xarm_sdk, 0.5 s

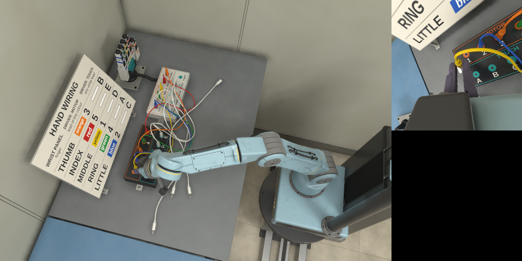R 747 237 116, 67 -4 -74, -29 -93 -22, 10. Base. Camera 468 594 1296, 9 -43 -90, -97 -23 1
arm.set_servo_cartesian([747.2, 237.1, 116.1, -163.6, -39.4, -28.1])
arm.set_gripper_position(116)
base.move(0.0, 0.0, 0.0)

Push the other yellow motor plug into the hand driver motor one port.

arm.set_servo_cartesian([765.7, 227.8, 85.7, -179.0, -52.0, -3.7])
arm.set_gripper_position(0)
